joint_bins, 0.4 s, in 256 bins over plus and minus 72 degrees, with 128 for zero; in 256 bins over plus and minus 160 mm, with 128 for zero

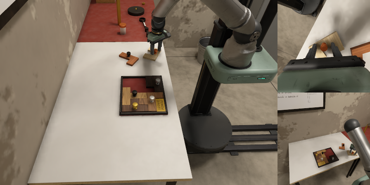R joints 74 49 -54 120 60 44 -26, -162 -385 34, 0 0 -100, 62 -78 0, 50. Torso joints 467. Camera 866 -541 719, -70 4 -71, 4 100 1

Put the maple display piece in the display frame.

128 128 128 128 128 128 128 40 128
